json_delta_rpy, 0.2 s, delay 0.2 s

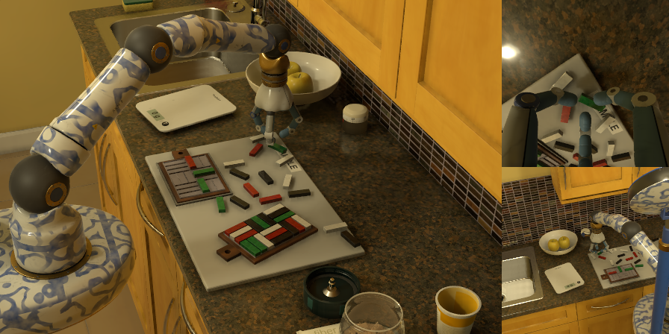R 618 222 33, 0 -1 -100, 48 -88 1, 28, tips 0 -21 132, 19 11 133, -19 11 133. Base. Camera 12 -1372 1056, 27 79 -54, 94 -33 -1

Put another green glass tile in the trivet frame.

{"arm": {"position": {"x": -1.6, "y": -1.4, "z": -5.3}}}
